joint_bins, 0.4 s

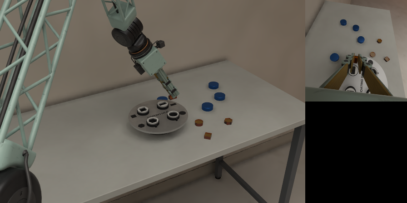R joints 5 47 103 -70 25 -66, 909 -206 123, 29 -42 -86, -82 -57 0, 15. Torso joints 221. Base. Camera -280 -337 787, 85 15 -51, 15 -99 -4

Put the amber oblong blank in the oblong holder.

120 126 139 112 128 151 17 128 128 128 128
